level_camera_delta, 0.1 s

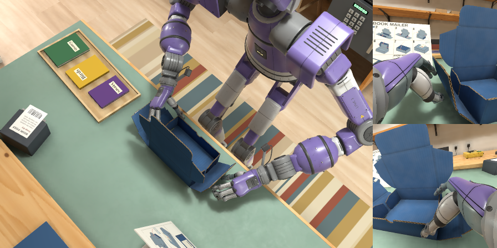R 41 1367 778, 36 70 -62, -77 -15 -62, 96, tips 16 -11 123, 21 96 126, 12 109 122, -12 92 121. L 215 1378 558, -69 70 18, 58 39 72, 52, tips 15 -13 124, 21 -80 125, 4 -80 125, -13 -80 122. Base. Camera 2167, 6 87 50, 100 -7 0

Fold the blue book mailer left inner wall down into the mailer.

R502510501504500496487t500501500m492489503r500500500 L487497514490504499501t500500500i500500500m501500500r500500500
